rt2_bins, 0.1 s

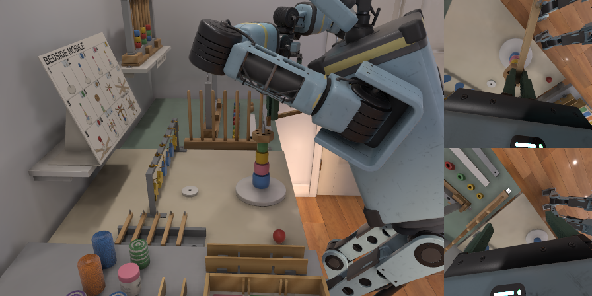R 404 -298 322, 0 0 -100, -100 3 0, 110. L 331 14 272, -2 0 -100, -82 57 2, 11. Base. Camera 6 1000 653, 41 -80 -43, -89 -45 -1

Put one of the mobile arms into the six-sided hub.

0 128 128 128 128 128 128 0 129 128 127 128 128 128 255 128 128 128
